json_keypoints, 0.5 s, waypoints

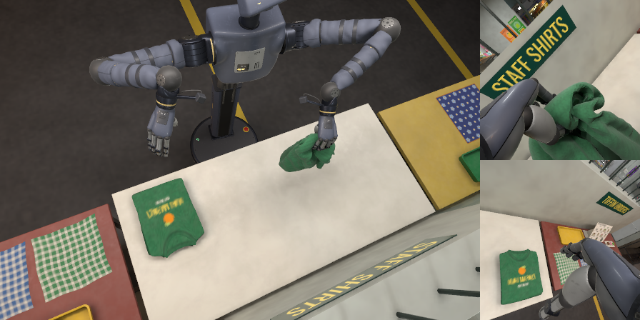R 420 -380 638, 0 0 -100, 86 -50 0, 96, tips 15 -12 123, 21 106 124, 4 106 125, -13 107 122, -28 104 102. L 518 180 503, 25 -6 -97, -94 25 -25, 13, tips 16 -24 125, 23 -53 126, 7 -51 127, -13 -49 123, -28 -49 110. Base. Camera 865 -364 1584, -31 19 -93, 27 96 11
{"right": {"points": [420.0, -380.4, 757.9, 369.9, -351.2, 637.8, 470.2, -409.6, 637.9], "thumb": [15.0, -12.0, 123.1], "index": [21.1, 105.6, 124.2], "middle": [4.0, 106.3, 125.3], "ring": [-12.5, 106.7, 121.6], "little": [-28.2, 104.4, 102.2]}, "left": {"points": [488.6, 187.1, 619.3, 502.8, 183.8, 499.1, 533.6, 175.7, 507.5], "thumb": [15.9, -23.9, 125.1], "index": [22.7, -52.8, 126.5], "middle": [6.6, -50.9, 127.4], "ring": [-12.8, -48.5, 122.7], "little": [-27.7, -49.1, 109.7]}, "base": [0.0, 0.0, 0.000]}

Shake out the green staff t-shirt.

{"right": {"points": [445.1, -375.3, 698.5, 398.8, -337.3, 579.4, 500.5, -393.1, 578.6]}, "left": {"points": [488.3, 187.1, 619.8, 508.8, 182.2, 501.2, 527.5, 177.3, 506.3], "thumb": [19.4, -66.8, 107.9], "index": [18.2, -29.3, 115.4], "middle": [5.6, -37.5, 120.2], "ring": [-11.4, -42.4, 119.7], "little": [-27.7, -48.9, 109.6]}, "base": [0.1, 0.0, 0.000]}
